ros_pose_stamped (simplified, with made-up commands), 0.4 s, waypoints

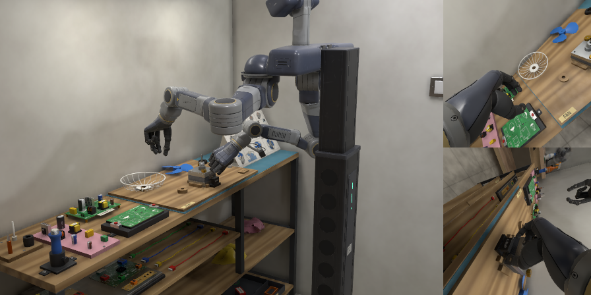R 371 50 884, 58 -1 -82, 1 100 0, 28, tips 15 17 124, 15 76 125, 6 44 73, -10 40 64, -22 39 57. L 410 335 1041, 1 0 -100, -98 22 -1, 27, tips 15 -26 124, 24 -68 125, 6 -68 125, -10 -40 66, -22 -39 60. Base. Camera -680 1646 1476, 52 -82 -24, -84 -53 -2
right_pose: {position: {x: 0.3711, y: 0.0495, z: 0.8837}, orientation: {x: 0.007, y: 0.953, z: -0.001, w: 0.302}}
right_gripper: {position: 0.0277}
right_thumb: {thumb_x: 0.0152, thumb_y: 0.0173, thumb_z: 0.1242}
right_index: {index_x: 0.0154, index_y: 0.0762, index_z: 0.1252}
right_middle: {middle_x: 0.0064, middle_y: 0.0438, middle_z: 0.0734}
right_ring: {ring_x: -0.0096, ring_y: 0.0399, ring_z: 0.0637}
right_little: {little_x: -0.0215, little_y: 0.0388, little_z: 0.0575}
left_pose: {position: {x: 0.4103, y: 0.3350, z: 1.0415}, orientation: {x: -0.625, y: 0.781, z: -0.002, w: 0.003}}
left_gripper: {position: 0.0273}
left_thumb: {thumb_x: 0.0154, thumb_y: -0.0256, thumb_z: 0.1244}
left_index: {index_x: 0.0236, index_y: -0.0679, index_z: 0.1253}
left_middle: {middle_x: 0.0064, middle_y: -0.0680, middle_z: 0.1251}
left_ring: {ring_x: -0.0096, ring_y: -0.0398, ring_z: 0.0664}
left_little: {little_x: -0.0217, little_y: -0.0388, little_z: 0.0598}
base: {forward: 0.0000, left: 0.0000, turn_left: 0.000}

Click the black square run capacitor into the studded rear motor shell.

right_pose: {position: {x: 0.3711, y: 0.0498, z: 0.8882}, orientation: {x: 0.007, y: 0.953, z: -0.002, w: 0.302}}
right_gripper: {position: 0.0276}
right_thumb: {thumb_x: 0.0153, thumb_y: 0.0176, thumb_z: 0.1243}
right_index: {index_x: 0.0159, index_y: 0.0759, index_z: 0.1252}
right_middle: {middle_x: 0.0065, middle_y: 0.0437, middle_z: 0.0742}
right_ring: {ring_x: -0.0096, ring_y: 0.0399, ring_z: 0.0658}
right_little: {little_x: -0.0214, little_y: 0.0388, little_z: 0.0598}
left_pose: {position: {x: 0.4103, y: 0.3351, z: 1.0413}, orientation: {x: -0.625, y: 0.781, z: -0.002, w: 0.003}}
left_gripper: {position: 0.0275}
left_thumb: {thumb_x: 0.0158, thumb_y: -0.0258, thumb_z: 0.1243}
left_index: {index_x: 0.0237, index_y: -0.0672, index_z: 0.1253}
left_middle: {middle_x: 0.0065, middle_y: -0.0680, middle_z: 0.1251}
left_ring: {ring_x: -0.0096, ring_y: -0.0404, ring_z: 0.0659}
left_little: {little_x: -0.0215, little_y: -0.0387, little_z: 0.0598}
base: {forward: 0.0001, left: 0.0000, turn_left: 0.000}
